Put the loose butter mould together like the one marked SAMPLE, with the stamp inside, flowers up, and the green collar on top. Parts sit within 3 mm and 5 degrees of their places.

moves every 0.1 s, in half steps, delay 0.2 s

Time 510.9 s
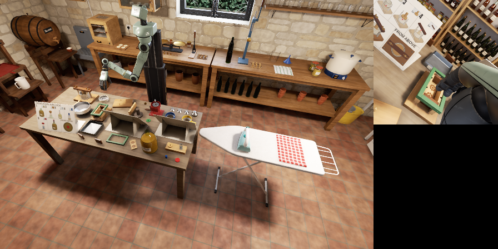C546 R282795692500600500483500401115t519487648i527625649m505626650r484626645e357779718

hold
R500494500
R500482500e500482500
R500466500e502464500
R502454500e500456500
R502450500e496456501
R500452500e496458501
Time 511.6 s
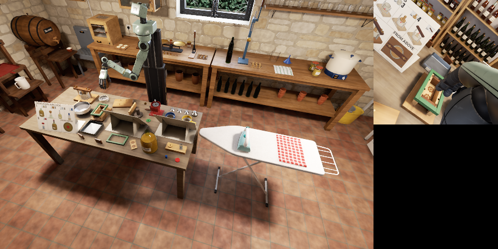C546 R282787692500600500483500401115t519487648i527625649m505626650r484626645e357772718

R500458500e498460500
R500462500e502462500
R500472500e506462499
Re506478499
hold
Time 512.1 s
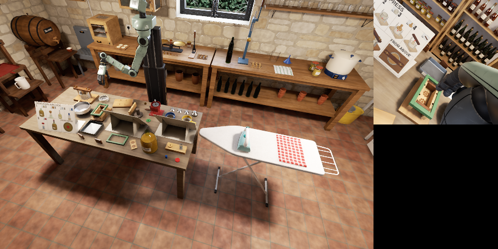C546 R282776692500600500483500401115t519487648i527625649m505626650r484626645e357761718

hold
hold
R500498500
hold
B499500502
B498500506
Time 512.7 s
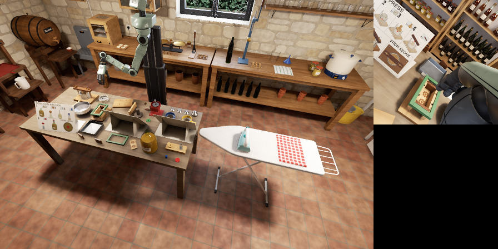C546 R282776692500600500483500401115t519487648i527625649m505626650r484626645e357760718

B497500510
B496500515
B494500519
B493500523
B492500526
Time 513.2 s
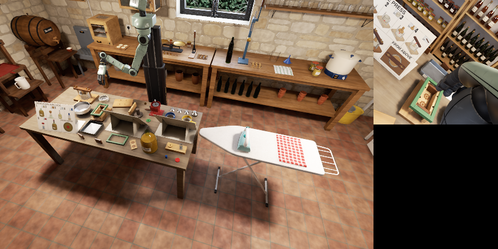C546 R284776690500600500487500401115t519487648i527625649m505626650r484626645e358760718

B490500530
B489500534
R502500500 B488500538
B487499541
B486499545
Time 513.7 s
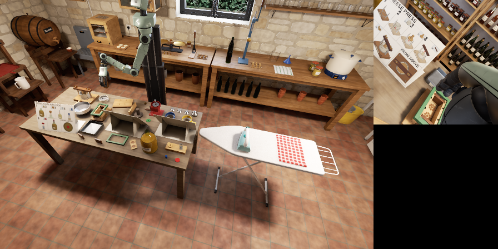C546 R291776682500600500498500400115t519487648i527625649m505626650r484626645e361760718

B485499547
B484499550
B483499553
R500498500 B483499555
B482499557
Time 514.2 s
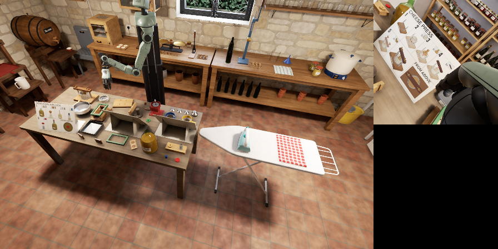C546 R303776670500600500516500401115t519487648i527625649m505626650r484626645e366760719

B481499560
B480499562
R500500500 B480499564
B479499566
B479498567
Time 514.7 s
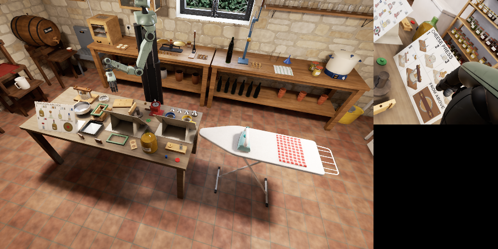C546 R321776659500600500539500408115t519487648i527625649m505626650r484626645e371760721

B479498568
B478498568
B478498568
B478498569
B478498569
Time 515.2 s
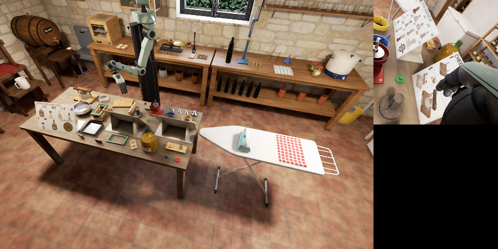C546 R345776652500600500562500421115t519487648i527625649m505626650r484626645e377760725

B478498568
B478498568
B478498568
B478498567
B479498565
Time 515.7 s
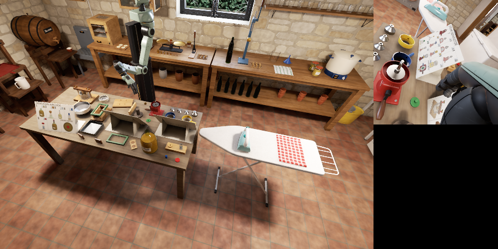C546 R370776651500600500581500441115t519487648i527625649m505626650r484626645e381760731

B480498564
B480498563
B481498561
B481498559
B482498557
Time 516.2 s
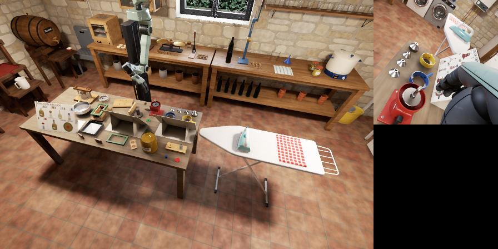C546 R393776657500600500593500463115t519487648i527625649m505626650r484626645e383760736

B483499554
B484499551
B485499550
B486499547
B486499544
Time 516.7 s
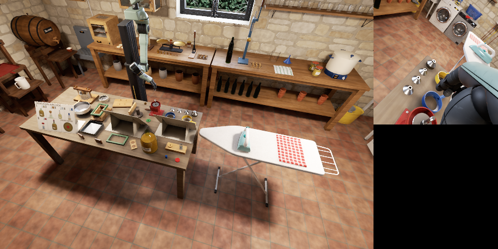C546 R410776667500600500599500484115t519487648i527625649m505626650r484626645e384760742

R498500500 B487499540
B489499537
B490499534
B491499530
B492499526
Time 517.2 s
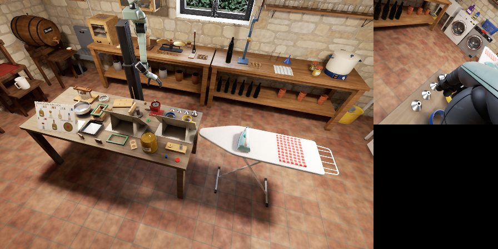C546 R422776676500600500600500501115t519487648i527625649m505626650r484626645e383760745

B494499522
B495499518
R500500498 B496499515
B497499510
B499499506
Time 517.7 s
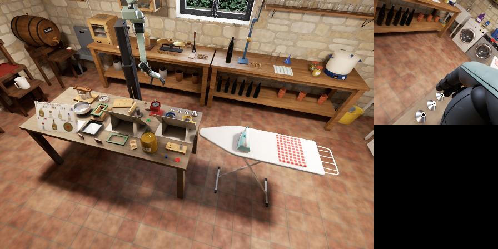C546 R427776681500600500600500508115t519487648i527625649m505626650r484626645e383760747

hold
hold
hold
hold
hold
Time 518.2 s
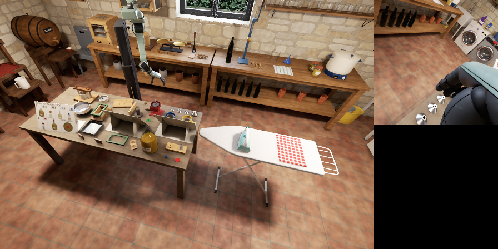C546 R428776682500600500600500510115t519487648i527625649m505626650r484626645e383760747

B500500500
B502500499
B506500498
B511500499
B516500500
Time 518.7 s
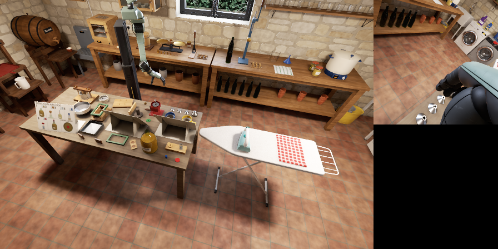C546 R428776682500600500600500509115t519487648i527625649m505626650r484626645e384760747

B520500500
B525500500
B530500499
B534501499
B538501498
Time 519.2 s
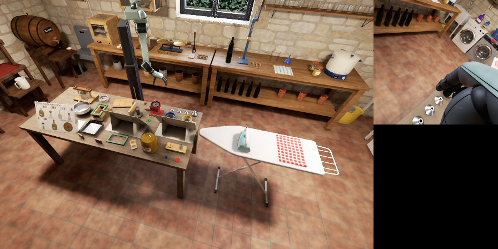C546 R436776681500600500600500507115t519487648i527625649m505626650r484626645e395760748

B542501495
B546501493
B549501492
B552501490
B554500488
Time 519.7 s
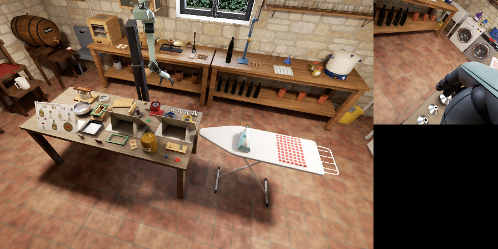C546 R456776680500600500600500504115t519487648i527625649m505626650r484626645e418760748

B557500486
B560500486
B562500485
B563500484
B564500484
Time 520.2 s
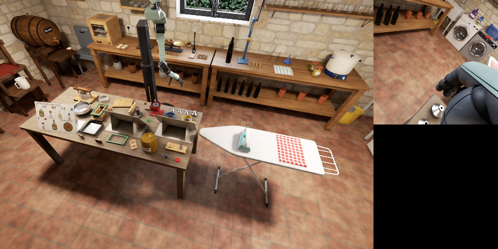C546 R483776678500600500600500499115t519487648i527625649m505626650r484626645e448760747

B564500484
B565499483
B565499483
B565500485
B564500486
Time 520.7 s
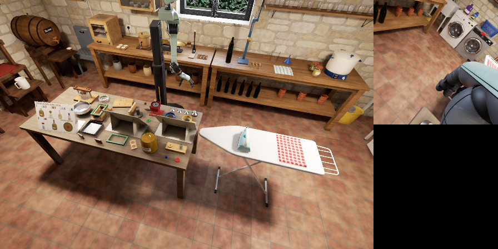C546 R515776672500600500600500493115t519487648i527625649m505626650r484626645e482760744

B562499484
B561499484
B560499486
B557499487
B555499488
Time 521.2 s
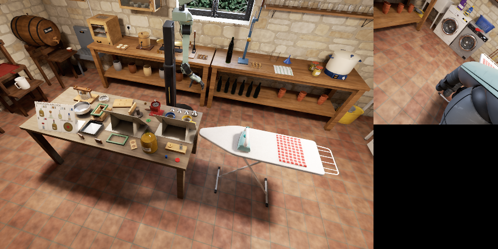C546 R540776667500600500599500488115t519487648i527625649m505626650r484626645e514760740

B552500489
B549500489
B545500488
B542500489
B538500491
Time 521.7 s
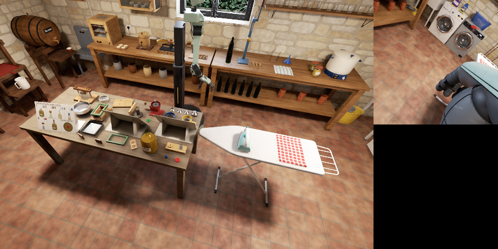C546 R564776660500600500599500483115t519487648i527625649m505626650r484626645e540760735

B534500491
B529500493
B525500494
B520500495
B515500496
